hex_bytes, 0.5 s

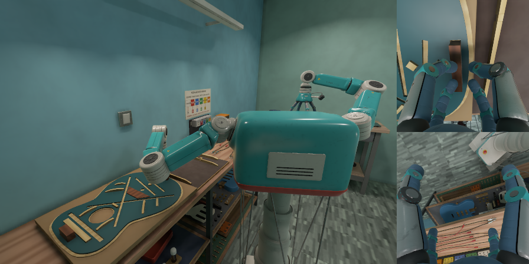R 610 210 1063, 0 100 0, -99 0 14, 126, tips 0 -73 123, 72 0 123, 0 72 123, -72 0 123. L -206 471 904, -1 100 -1, -17 0 99, 27, tips 0 20 124, 20 0 124, 0 -20 123, -20 0 124. Base. Camera 556, 0 28 96, 100 2 0

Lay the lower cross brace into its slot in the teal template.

80080080080080080000080080080080080080080080080080080080041DC488087FE7E2838C95800800800800800800800800800800800800800800800
